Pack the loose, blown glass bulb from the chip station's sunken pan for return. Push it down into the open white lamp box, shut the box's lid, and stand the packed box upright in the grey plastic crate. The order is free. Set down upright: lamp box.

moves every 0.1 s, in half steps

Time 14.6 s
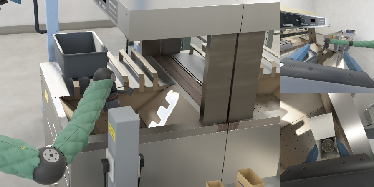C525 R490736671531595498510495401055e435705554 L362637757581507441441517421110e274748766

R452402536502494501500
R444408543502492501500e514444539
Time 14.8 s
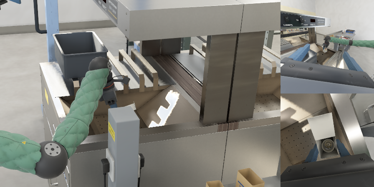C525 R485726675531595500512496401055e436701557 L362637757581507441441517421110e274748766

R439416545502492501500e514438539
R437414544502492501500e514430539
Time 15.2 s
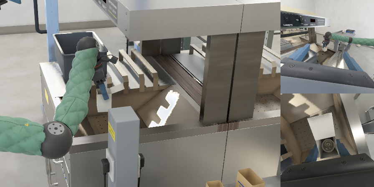C525 R471706686531595503519497402055e440685563 L362638757580507441441517421110e274748766

R436418546502492501500e508402541
R437416544504492502500e504406541
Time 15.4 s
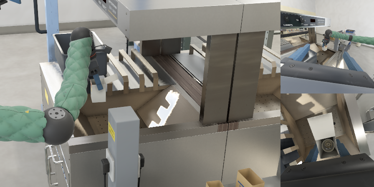C525 R465698691531595504521497402055e441675566 L362637757581507441441517421110e274748766

R436414546504492502500e498422549
R435416548502490501500e495416552 Le503502499
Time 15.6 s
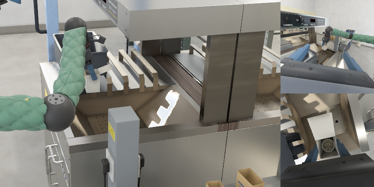C525 R460692695531595505523498403055e441666569 L362637757581507441441517421110e274748766

R437422553502492501500e489426561
R439424559502492501500
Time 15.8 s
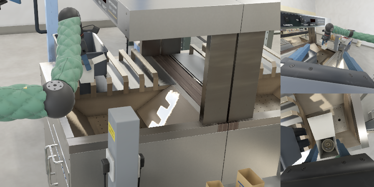C525 R452681702531595507527499404055e440656574 L362637757581507441441517421110e274748766

R442436568502494501500
R444444578502496501500e473436582
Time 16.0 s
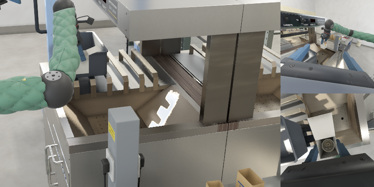C525 R446675709530595508530499404055e438652582 L362637757581507441441517421110e274748767

R446458588502496501500e467438590
R454464591e462462597
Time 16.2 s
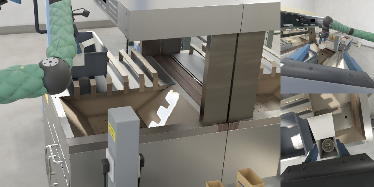C525 R440670718529595509531499405055e435644590 L362637757580507441441517421110e274748766

R456480601
R462486601
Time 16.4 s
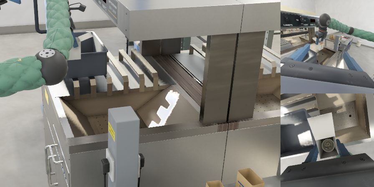C525 R437668726529595509531500405055e431642600 L362638757580507441441517421110e274748766

R462490601
R462490601
